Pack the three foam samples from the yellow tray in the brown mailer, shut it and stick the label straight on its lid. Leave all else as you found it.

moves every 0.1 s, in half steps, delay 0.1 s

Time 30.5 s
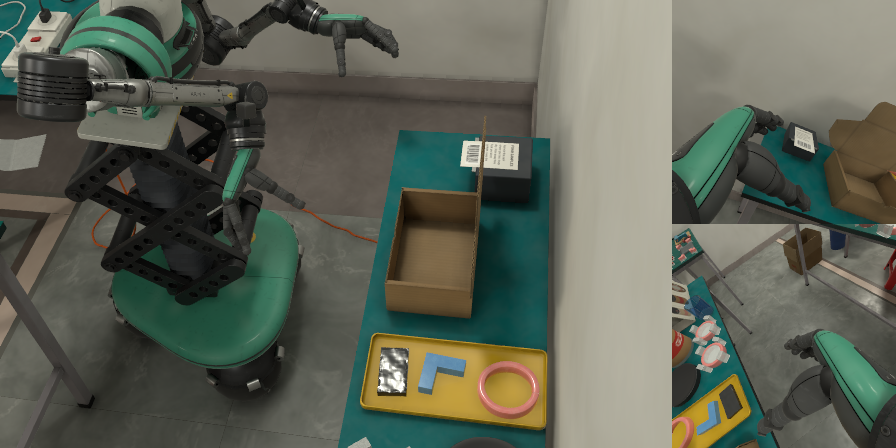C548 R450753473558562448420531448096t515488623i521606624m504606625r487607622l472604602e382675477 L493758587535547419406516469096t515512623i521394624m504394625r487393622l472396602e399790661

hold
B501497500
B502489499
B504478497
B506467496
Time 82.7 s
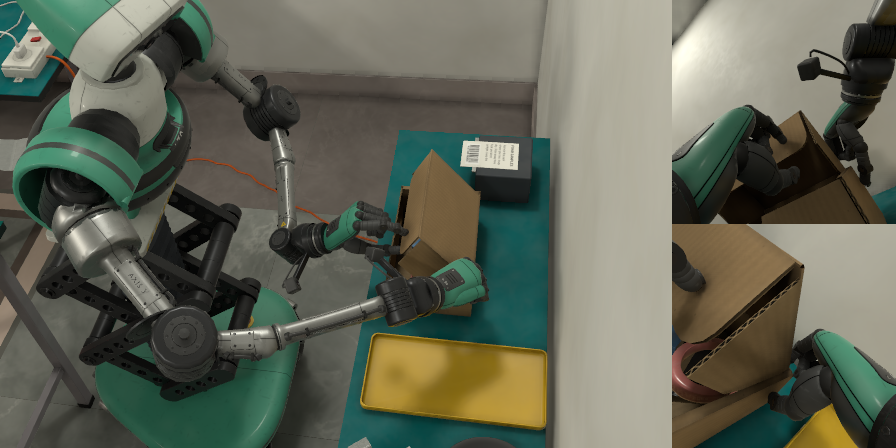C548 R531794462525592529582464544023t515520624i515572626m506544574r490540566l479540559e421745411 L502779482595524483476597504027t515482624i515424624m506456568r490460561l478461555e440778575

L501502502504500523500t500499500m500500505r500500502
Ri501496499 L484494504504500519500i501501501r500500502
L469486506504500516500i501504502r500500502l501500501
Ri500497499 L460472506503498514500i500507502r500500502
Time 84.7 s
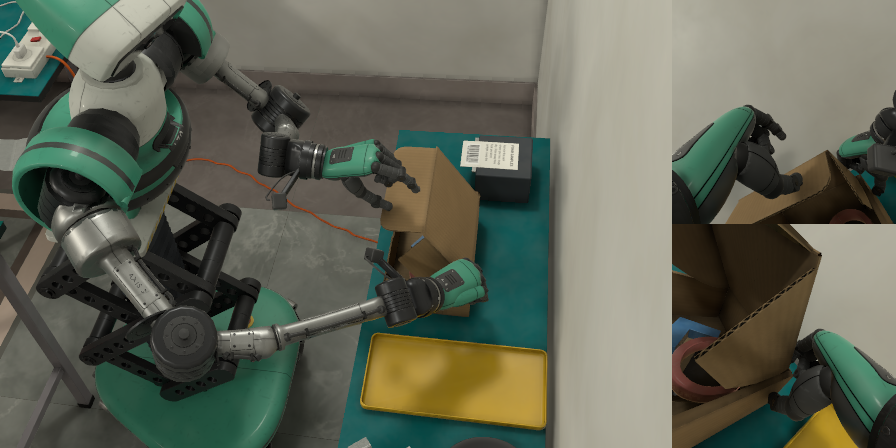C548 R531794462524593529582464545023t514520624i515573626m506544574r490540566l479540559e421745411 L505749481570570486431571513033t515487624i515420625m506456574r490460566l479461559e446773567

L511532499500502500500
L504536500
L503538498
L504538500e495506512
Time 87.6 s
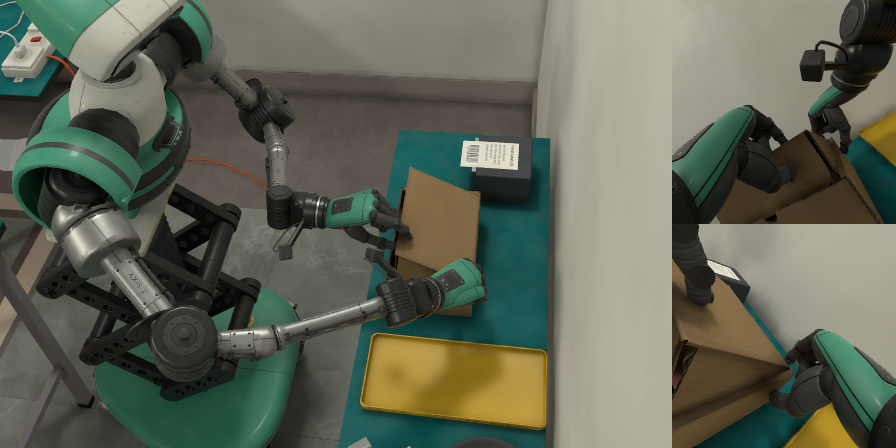C548 R531794462524593529582464545019t514524624i515572625m506544568r490541560l478541555e421745412 L502779482575564485437577511014t515473623i516432625m507456566r490459559l479459553e438780576

Rm500500502r500500502l501499502 L490524503t501503501m500500503r500500503
Rm500500502r500500502 L497514502498500497500i500499501m500500503l500501503
Rt501499500m500500502l500500502 L500504500499500498500m500500503r500500502
Rm500500502r500500501 L502502499t500501500r500500502
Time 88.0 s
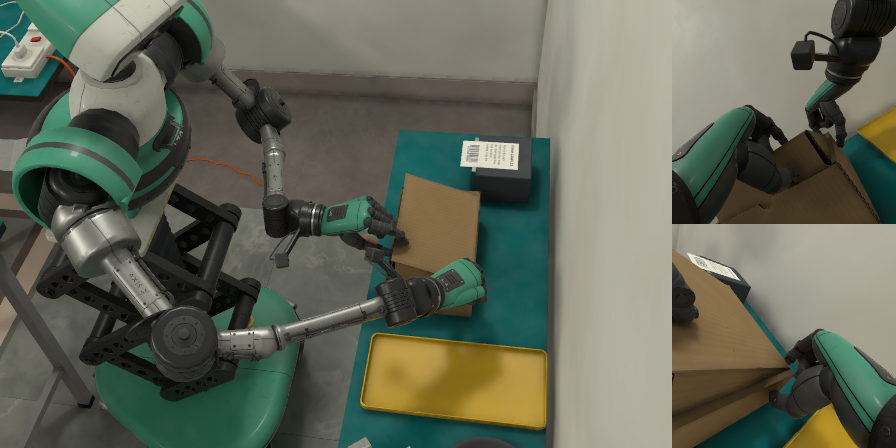C548 R531794462524593529582464545020t514523624i515573625m506543570r490541563l479539557e421745411 L500782482577562485439579511018t515476624i516430625m507456569r490459562l478460556e436781577

Ri500499500r500500501 Lm500500502l501501501
Rm500500501
Rm500500501 L500500500500500509500t500502500i500499499m500500502r500500501l500500501
Rr500500501 L501498502504500519500t500504501i499497500r500500502l500500502
L501498502505500529500t500505501i499496500m500500502
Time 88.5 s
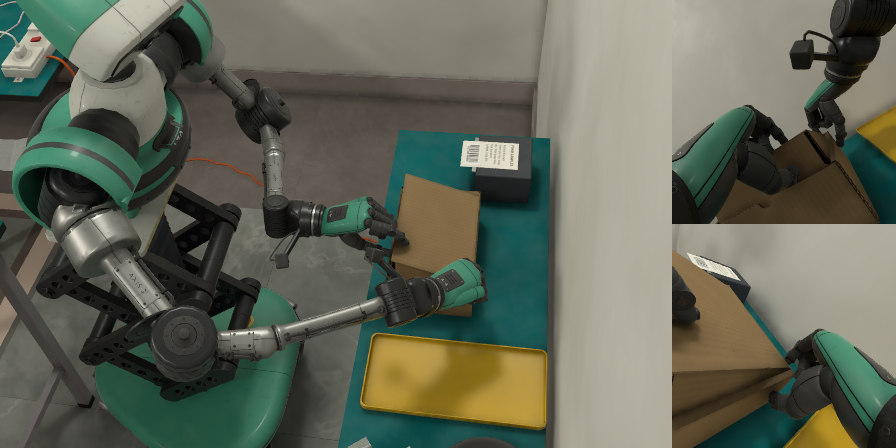C548 R530794462524593529582464545021t514522624i515573625m506543572r490541564l479540558e421745411 L500783482576563485438577512019t515476624i516429625m507456572r490459564l479461558e436781577

L499498503508500535500r500500502e508496486
Rl500500501 L497500502507500537500
L497506502507500537500
L492518502506500536500
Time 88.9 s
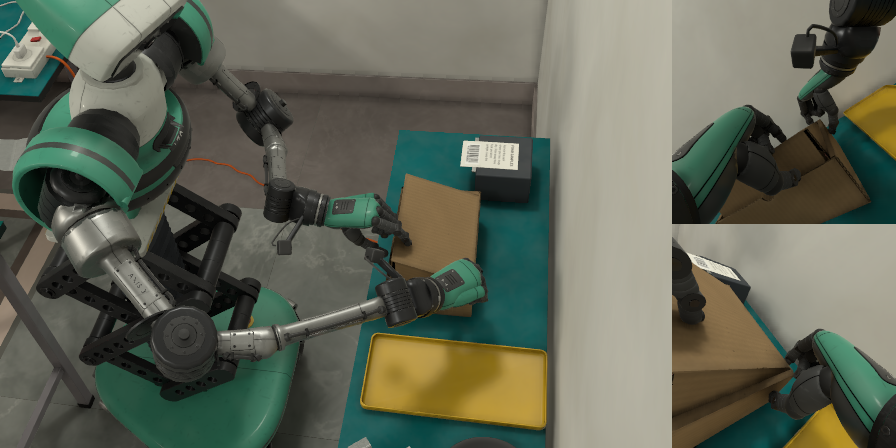C548 R530794462524593529582464545021t514522624i515573625m506543572r490541565l479540558e421745411 L500783482560579488422561515026t515481625i515424626m507456574r490459566l479461559e437780574

L489528501505500529500i501502500
L492534502505500520500
L496532500502500512500i501503500
L498526501501500506500
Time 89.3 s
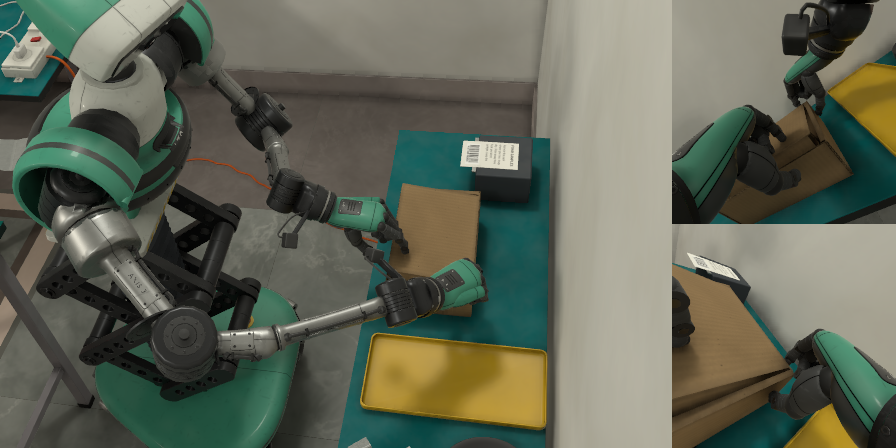C548 R531794462524593529582464545021t514522624i515573625m506543572r490541565l478540559e421745411 L497788483543590492411543517027t515481625i515423626m507456574r490459566l479461559e436781571

L498522501i500504499
L498514501i500505499
hold
hold
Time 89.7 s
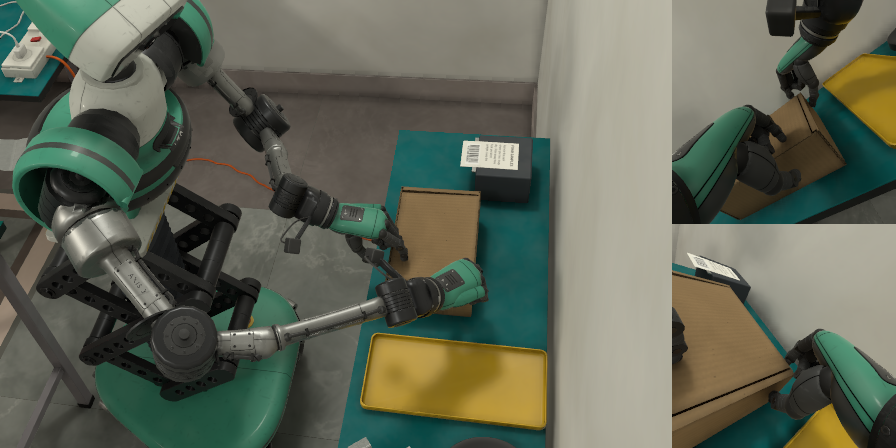C548 R531794462524593529582464545021t514522624i515573625m506543572r490541565l478540559e421745411 L497792483540591492410541517026t515482625i515424625m507456574r490459566l479461559e435782571

R503480496498500501500t501504499i501495499 L485480511t500494499i500506500e505498509
R505460493496496500500t501508499i501490499m500500498r500500498l501500498 L473460526502500499500i500505500
R503454498486484496500t501511498i501488498m500500497r500500497 L477460554500498491500i500504500
R498468508477472492500t501506499i501494499m500500497l501500497 L492478580499496482500t500497500i500503500
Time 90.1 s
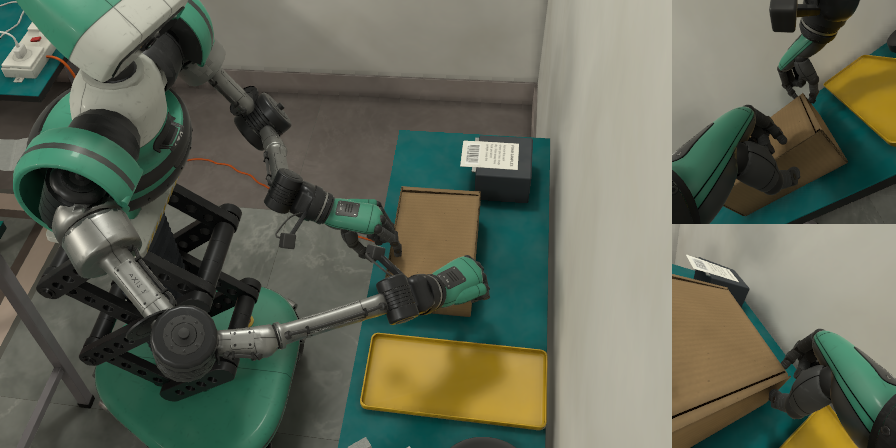C548 R531790461524593528582465546016t515525624i515569625m506543572r490541564l479540558e421744411 L494789485540591492411541517020t515477624i515428625m507456574r490459566l479461559e435781573

R494476517471462489500t500496501i499505501m500500502r500500502l500500502 L507498599500496475500t501489498i502512498m500500498r500500498l500500498
R492482518469458490500m500501504r500499503l500499502 L517506605499496473500t500499500i500502500m499500500r500501500l501500500e477486611
R493488513478470494500l500499502 L512508571499496482500t500503501i500498501l500500501e486486577
Rm500500502r500500502l500500501 Li499495501r500500501
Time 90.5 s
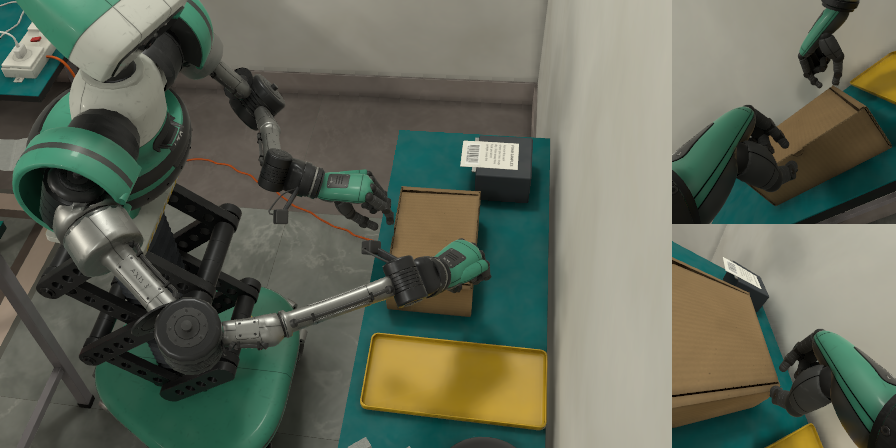C548 R530785463525596516566471569014t515527624i515568625m506543572r490540564l479539558e424741412 L495787503554584493417554515009t516470623i516436624m506456573r490460565l479461558e431781592

L500500500m500500501
R501500497m500500501 Lt500501500
hold
hold
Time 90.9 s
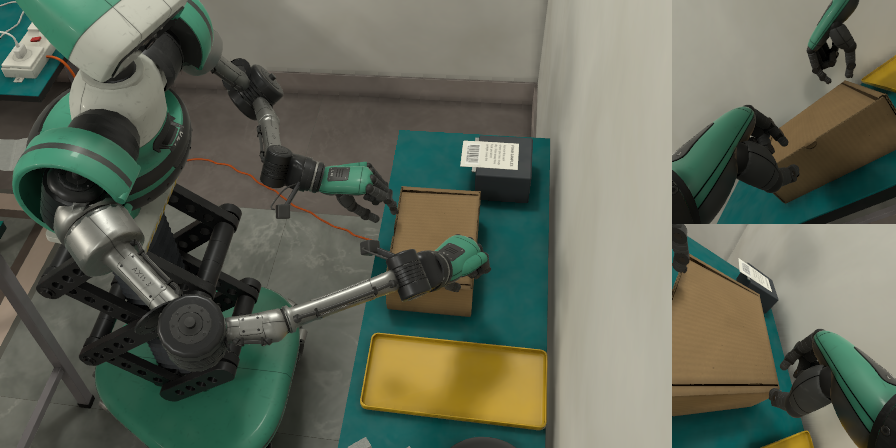C548 R530785464525596514562474574017t515525624i515569625m506543574r490540566l479539559e425741413 L496787507557582493419557514017t515476625i515431625m506456574r490460566l478461560e430780596

R497496504495492498500 L503502517500500496500
R497494506489486497500 L508504535500498491500
R496492509485478494500 L512506550501496486500
R493492513480474493500 L516506562500496484500
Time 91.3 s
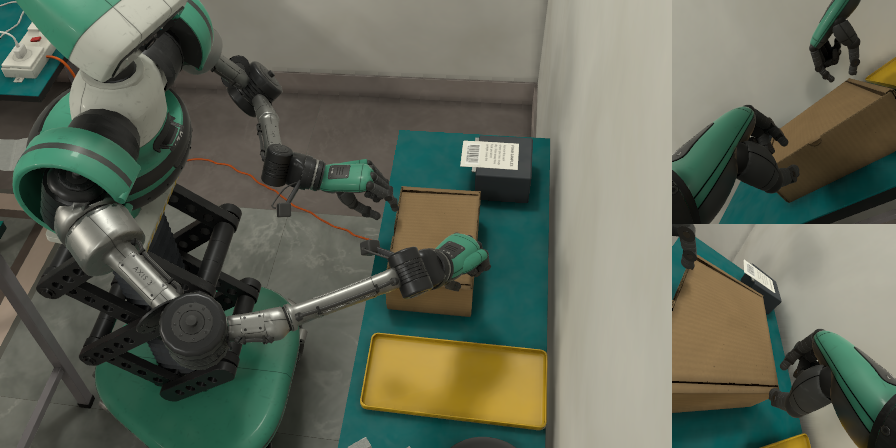C548 R530784464525596511558476578017t515525624i515570625m507544574r490540566l479539559e426740414 L497788510559581494421559513017t515476624i515431625m506456574r490460566l478461560e429779599

R493488516475466491500 L524510580501496477500e481468573
R492484518469460490500 L533514596500496470500e479458581
R490486519472460491500 L546516598500494468500e481458573
R493488516475466493500 L556516595499494469500e485464552
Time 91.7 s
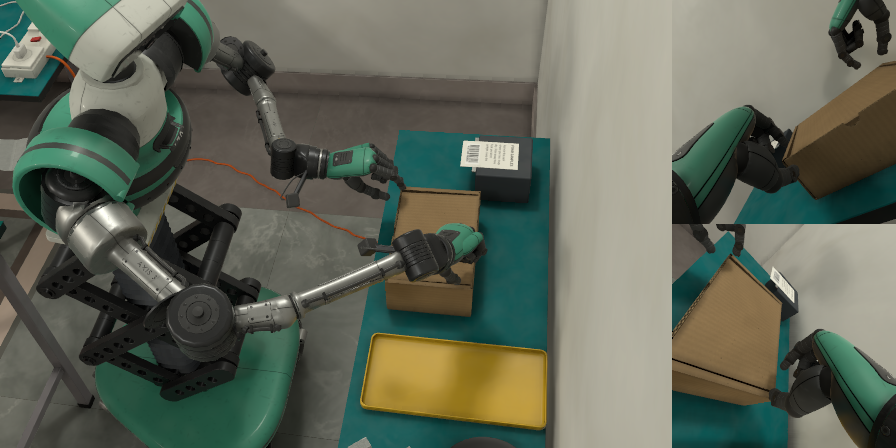C548 R529782467529596501537487592017t515525624i515570625m507544574r490540566l479539559e429738416 L502789525571570495431571511017t515476624i515431625m506456574r490460566l478461560e425773613

R494492510482476496500 L569514583499494466500e494474531
R497494504489484497500 L578514573499494466500e504488511
R498498501495492498500 L583512561499494469500e515500494
L578512550499494473500e519506485
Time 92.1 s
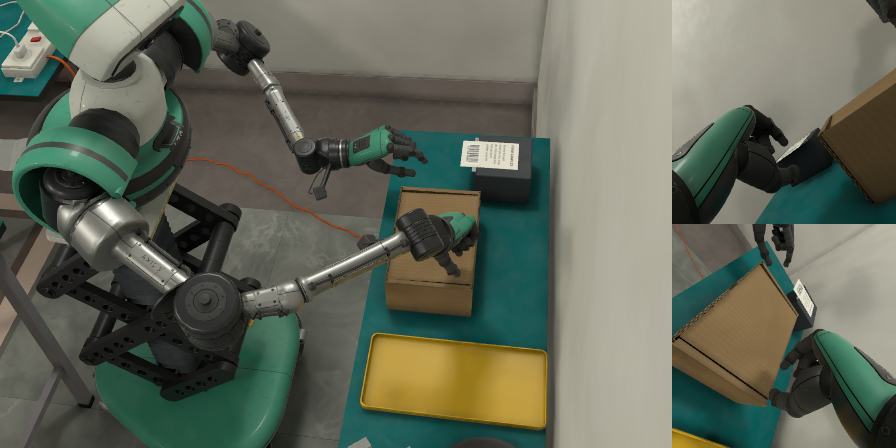C548 R527780469533594494519499598017t515525624i515570625m507544574r490540566l479539559e432735418 L516791543585552498448585509017t515476624i515431625m506456574r490460566l478461560e424768620

L562508536499496478500
L540506523500498484500
L518502511
hold
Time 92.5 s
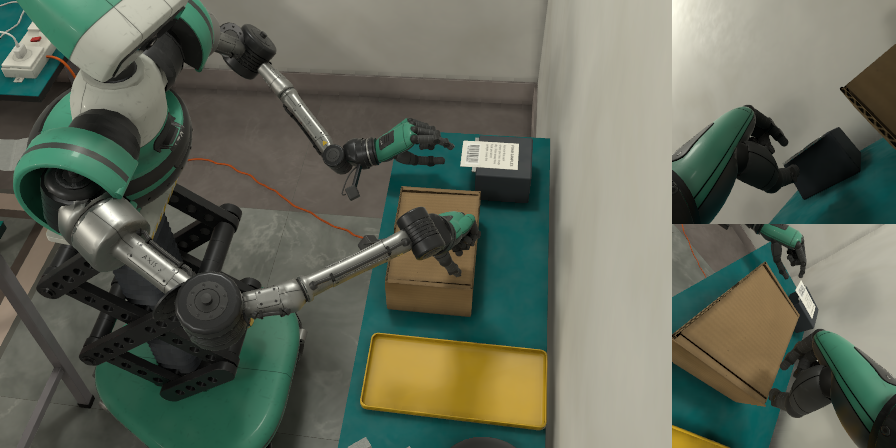C548 R528780469534594494518500598017t515525624i515570625m507544574r490540566l479539559e432735418 L529793551593538500462592507017t515476624i515431625m506456574r490460566l478461560e427769617

L500500500
hold
hold
L515502498500498500500t500494500i500505500
L532504496
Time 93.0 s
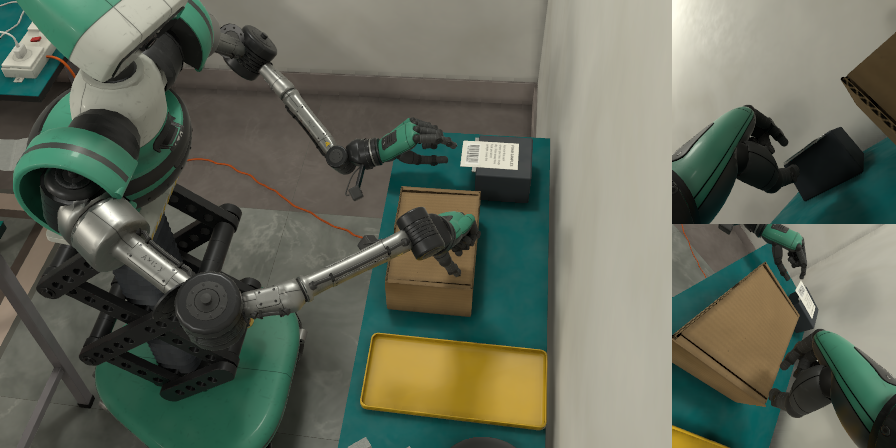C548 R528780469533594494518500598017t515525624i515570625m507544574r490540566l479539559e432735418 L530793552593537500463593507017t515476624i515431625m506456574r490460566l478461560e428769617

L538502495t500495500i500505500
L532502496t500495500i500505500
L528502496t500496500i500505500
L523502496t500495500i500505500
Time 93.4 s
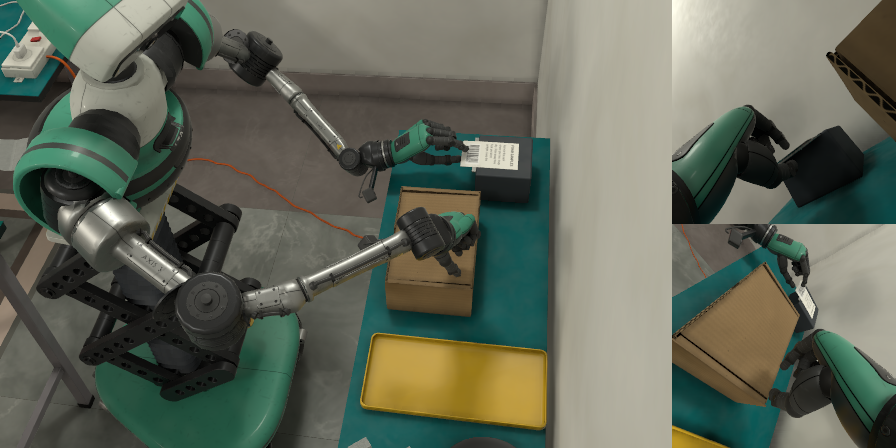C548 R528780469533594494518500598017t515525624i515570625m507544574r490540566l479539559e432735418 L537794551593537501463593507006t515468625i515438626m506456574r490460566l478461560e431771613

L514500497t500495500i501505500
Lt500495500i501505500
Lt500495500i501505500
Lt500495500i500503500
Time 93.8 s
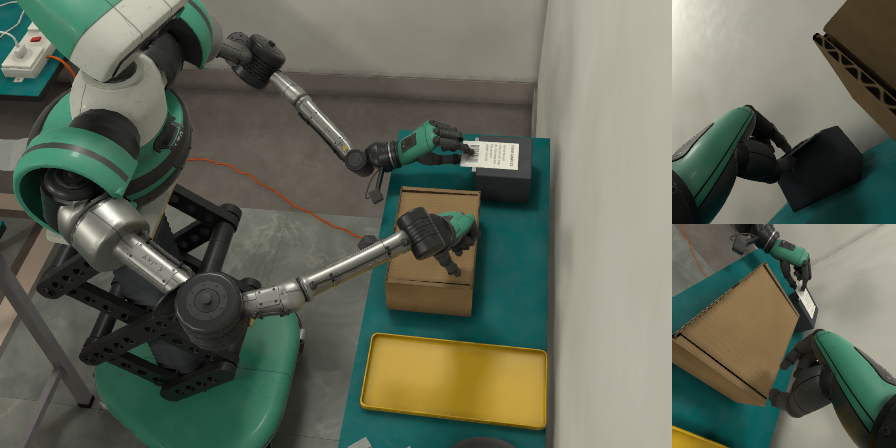C548 R528780469533594494518500598017t515525624i515570625m507544574r490540566l479539559e432735418 L540794550593537501463593507000t515463625i516443626m506456574r490460566l478461560e432771611

Lt500495500i500500499
Lt500497498i501505498m500500499l500500499
Lt500494497i501510497m500500497r500500498l501500498
Lt501491496i502514495r500500497l501500497
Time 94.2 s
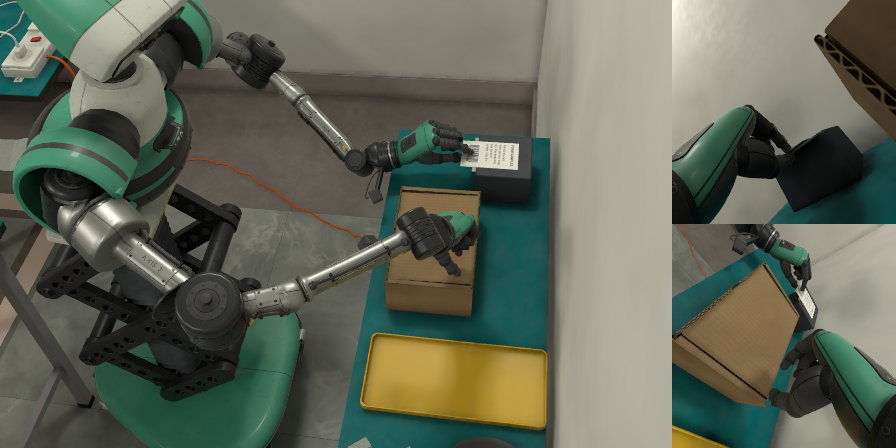C548 R528780469533594494518500598017t515525624i515570625m507544574r490540566l479539559e432735418 L540794550593537501463593507000t516459624i516444626m506456574r490460566l478461559e432771611

Lm500500497
L496496500i502511496m500500497r500500497l501500497
L491488500m500500497r500500497
L487480501m500500497l500500498
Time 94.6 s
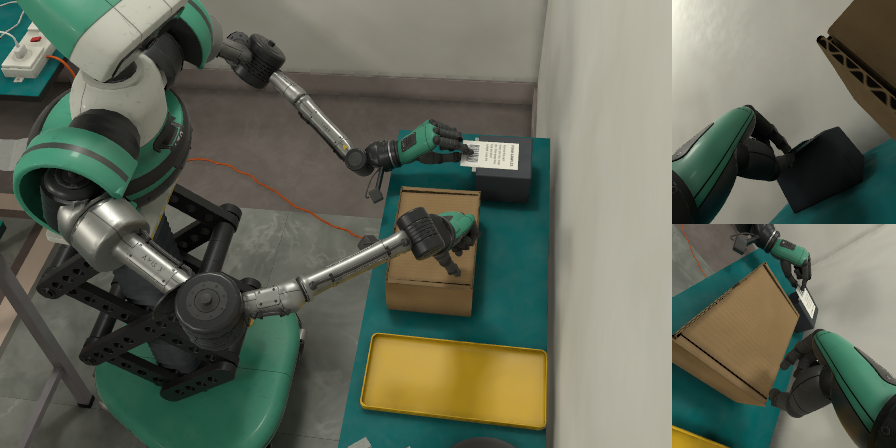C548 R528780469533594494518500598017t515525624i515570625m507544574r490540566l479539559e432735418 L540793550593537501463593507000t516459624i516446625m506456570r491460562l479461556e432771611

L482474501500498500500m500500497r500500497l500500498
L479470503i502510496m500500497l500500498
L481468504m500500497r499500497l500499498
L486464503t500491497m500500497r499499498l500499498
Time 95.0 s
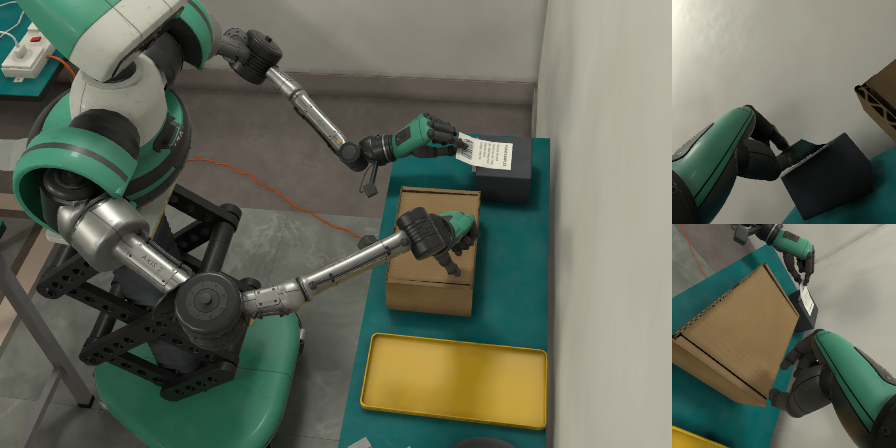C548 R527780469534594494518500598017t515525624i515570625m507544574r490540566l479539559e432735418 L537788551593537502463593506000t516458624i517447625m506456566r491460559l479461553e431770614

L488458502501500497500e499482519
L490448503499500494500m500499498r500499499l500499499
L490440503498500492500
L492440502498500492500
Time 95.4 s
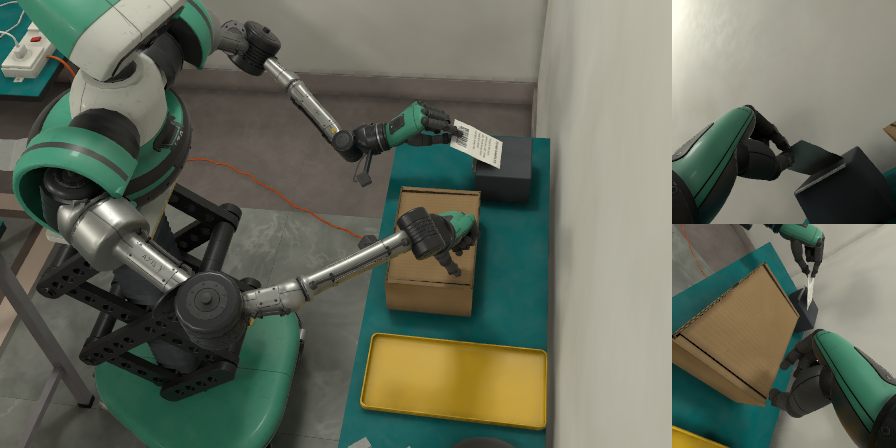C548 R528780469533594494518500598017t515525624i515570625m507544574r490540566l479539559e432735418 L534779551594535502465594506000t516458624i517447625m506455563r490459557l478459552e430767617

L496450500500500491500r500499499l500499499
L497468499
hold
L498496501t501491497r500498499
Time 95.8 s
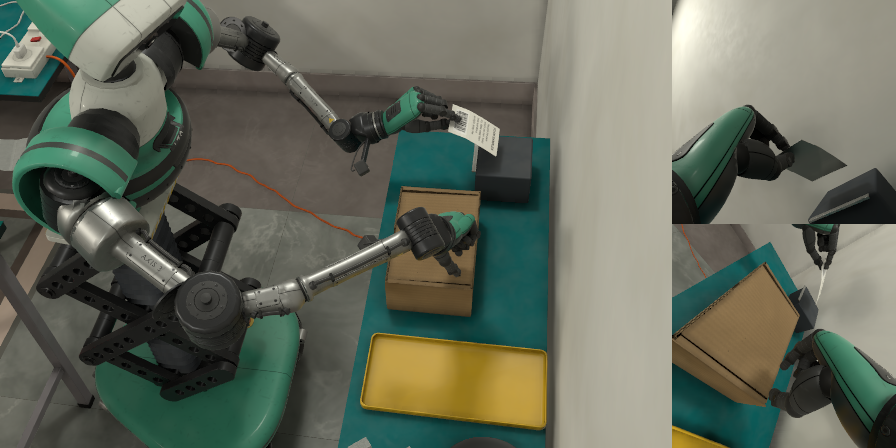C548 R528780469533594494518500598017t515525624i515570625m507544574r490540566l479539559e432735418 L533770551595531502469595505000t516458624i517447625m506455563r490458556l478458551e430765619

hold
hold
L486500476497500499500
L471500448
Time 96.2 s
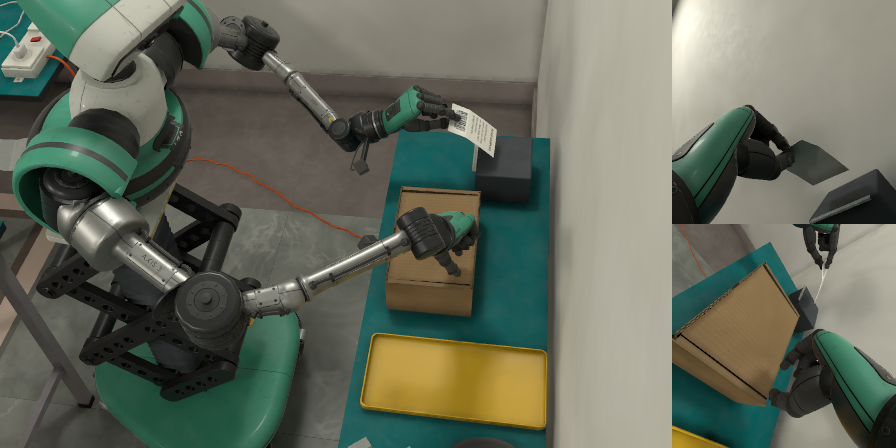C548 R528780469533594494518500598017t515525624i515570625m507544574r490540566l479539559e432735418 L533770551595530502470595505000t516458624i517447625m506455563r490457555l478458550e430765620

L455498420496500497500e506534458
L448496408495500496500e507540448
L444498401495500496500e504544438
L443500402496500497500e500544431
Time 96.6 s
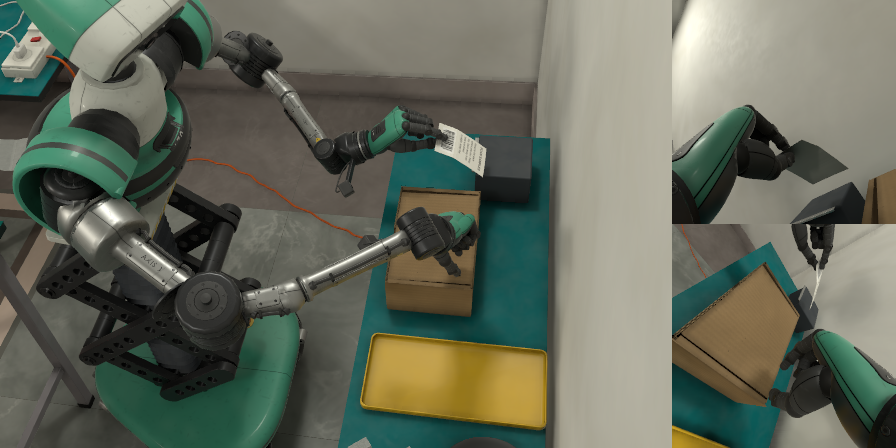C548 R527780469533594494518500598017t515525624i515570625m507544574r490540566l479539559e432735418 L524770535596529501471596502000t516458624i517447625m506455563r490457555l478458550e431771612

L443498402495500498500e499540425
L444500401494500497500e497536421
L444500401495500496500e497532417
L446500404496500497500e495526418
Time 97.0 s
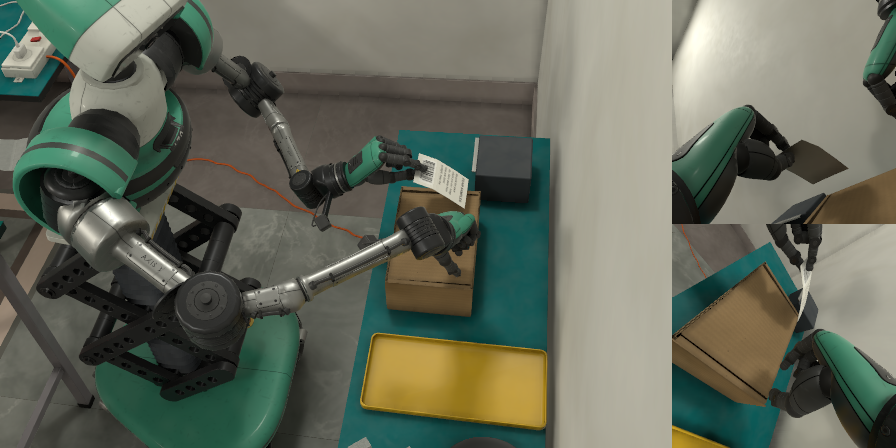C548 R528780469534594494518500598017t515525624i515570625m507544574r490540566l479539559e432735418 L513770515596527500473596499000t516458624i517447625m506455563r490457555l478458550e431779597

L458508421496500497500
L473518439
L489530460
L501534477498502501500
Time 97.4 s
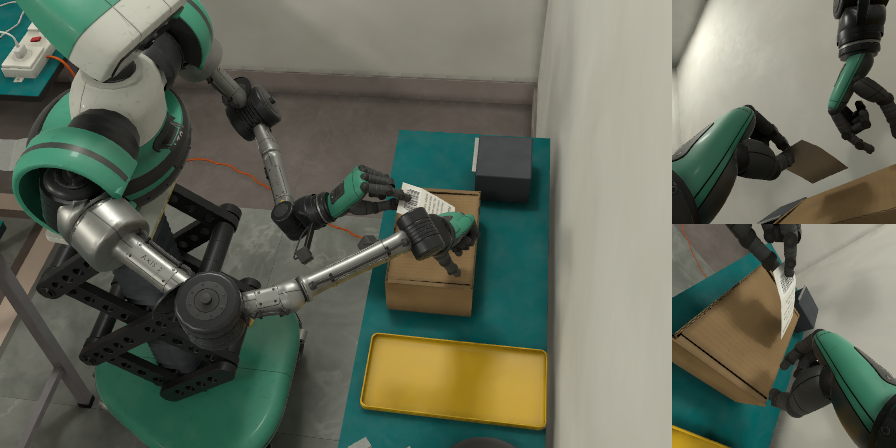C548 R528780469533594494518500598017t515525624i515570625m507544574r490540566l479539559e432735418 L505773499597525500475597497000t516458624i517447625m506455563r490457555l478458550e429784582

L510538490
L511538496
L512536498
L511532499
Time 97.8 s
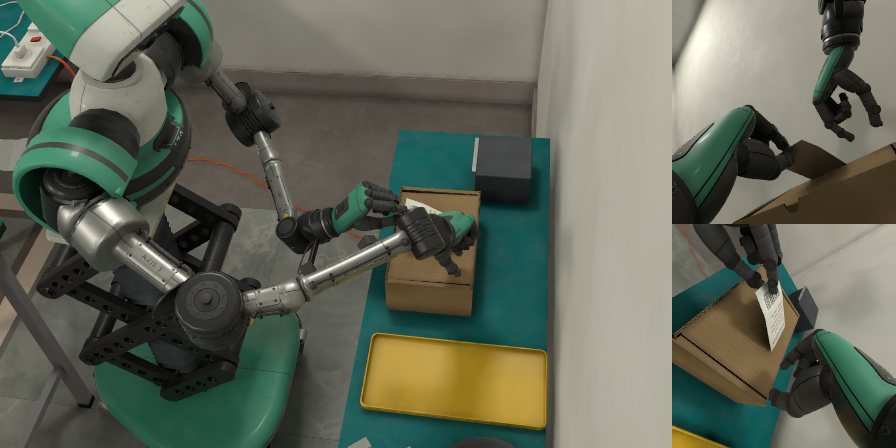C548 R528780469533594494518500598017t515525624i515570625m507544574r490540566l479539559e432735418 L507780497597525499475597496000t516458624i517447625m506455563r490457555l478458550e429784579

L506520499
hold
L500500500
hold
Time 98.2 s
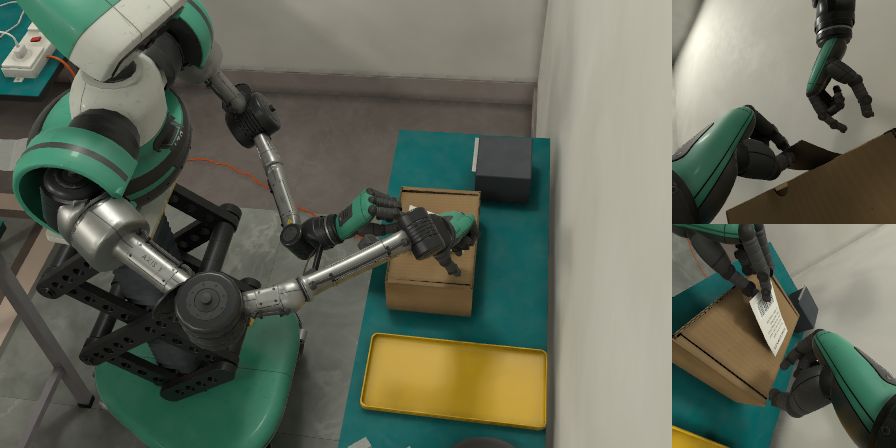C548 R528780469533594494518500598017t515525624i515570625m507544574r490540566l479539559e432735418 L508784497597526499474597496000t516458624i517447625m506455563r490457555l478458550e429784577

hold
R501502527 L501500497501494506500
R505506554 L502500495502488512500
R507508574 L502502495506490522500
R509510573 L504504500505496529500
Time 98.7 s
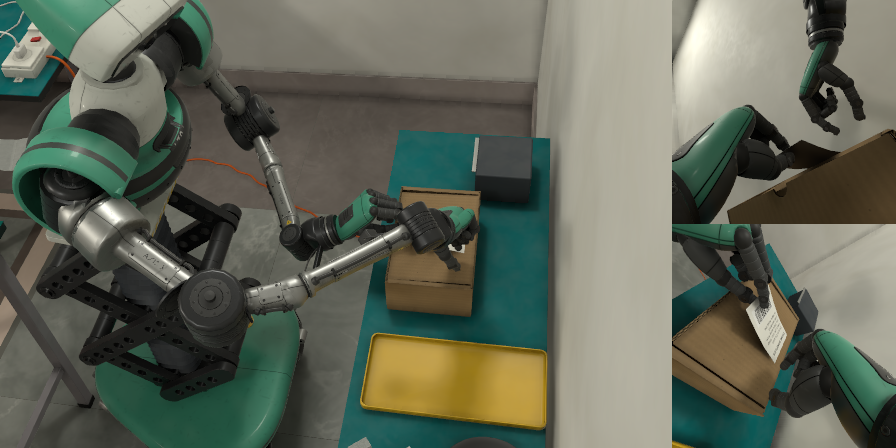C548 R528780474533594494518500598017t515525624i515570625m507544574r490540566l479539559e434736420 L508784497596530503471595496000t516458624i517447625m506455563r490457555l478458550e428785575

R507510570 L504502500505500534500
R507510562e520498532 L504502500506500536500t502491497e497502499
R504514544 L503502498507502533500
R501516527 L503502498506502527500
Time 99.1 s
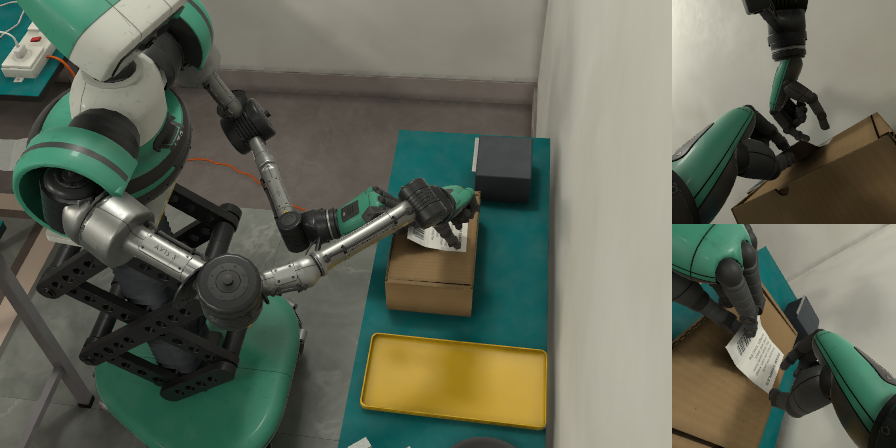C548 R530783488533594494518500598017t515525624i515570625m507544574r490540566l479539559e439736428 L509786497586550506450587499000t516458624i517447625m506455563r490457555l478458550e427786574

R498520513 L503502498505500520500
R498518508 L502500499503500514500
R498520505
R498520505
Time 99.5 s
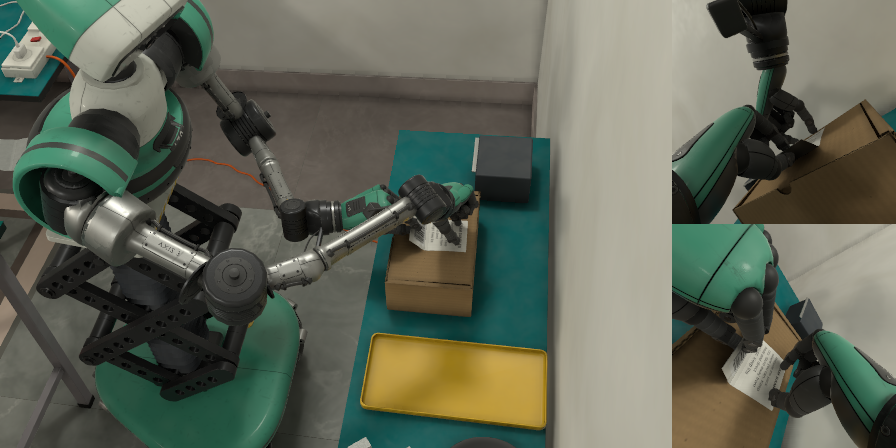C548 R530786492533594494518500598017t515525624i515570625m507544574r490540566l479539559e440738430 L509787496578562508437578502000t516458624i517447625m506455563r490457555l478458550e427786573

hold
hold
hold
R489518501 L502498499t501495498i500505498
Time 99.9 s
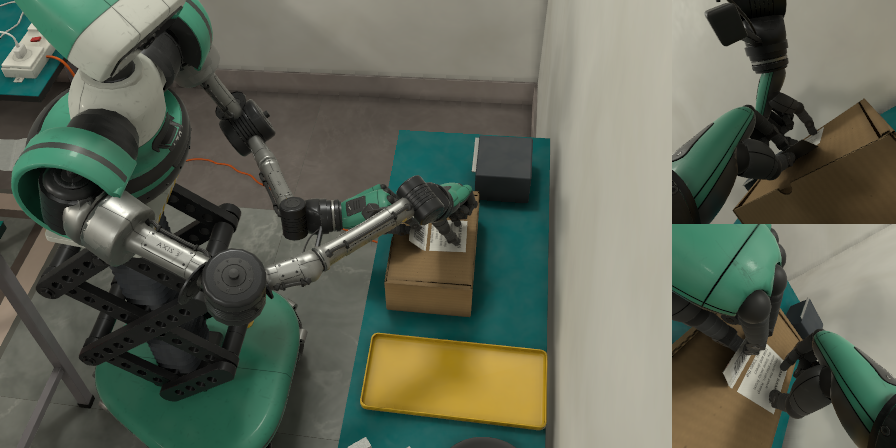C548 R530787493534594494519500598018t514523624i515568625m507544574r490540566l479539559e440738430 L509787496577563508437577502000t516458624i517447625m506455563r490457555l478458550e426786573

R479518503i501502501 L504496500t501500500i500501500
R469518506t502502501 L504494500t500501500i500499500
R465518503t503502501 L504494500t500502500i500498500
R466518505 L503496501t500502500i500498500
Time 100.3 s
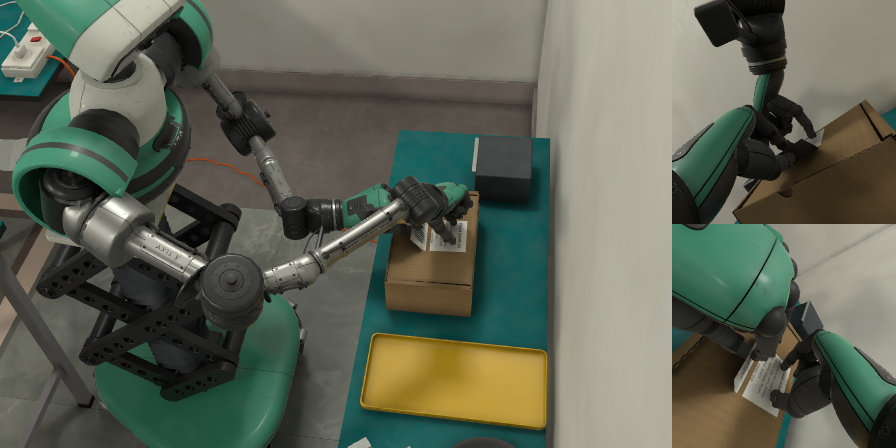C548 R527787493535594494519499598017t513524624i514569625m507544574r490540566l479539559e438739428 L510786496577563508437577502000t517459624i517446625m506455563r490457555l478458550e427786573

R470518503t505501500 L500496500t500503500i500497500
R479518503t506500500 L498498501t499507500i499495500m500501504r500502504l500502503
L496498500t499507500i499495500r500501503l500501503
R495516498t506499500i502500500 L496498500t499506499i499496500m500501508r500502506l501502506
